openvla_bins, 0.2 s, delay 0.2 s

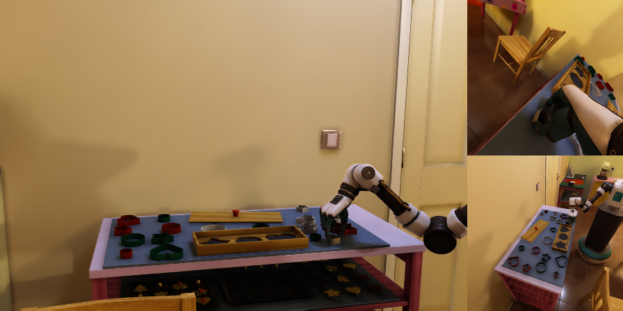R 336 270 1478, 0 99 16, -88 7 -46, 17, tips 15 25 125, 15 70 125, 6 43 73, -10 40 64, -21 39 58. Base. Camera 532, 0 -99 -16

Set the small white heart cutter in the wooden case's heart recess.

118 111 126 128 145 131 4 128 128 128 128 128 128 128 128 127 128 128 128 128 128 127 128 128 128
